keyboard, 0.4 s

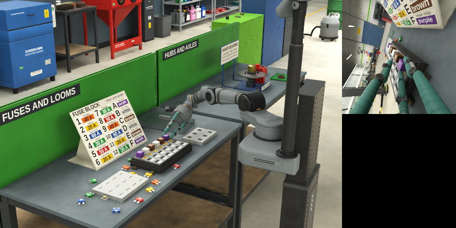R -22 980 2350, -48 33 -81, -68 45 58, 40. Base. Camera 1875, 0 35 94, 100 0 0

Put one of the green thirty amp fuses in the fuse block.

> r9
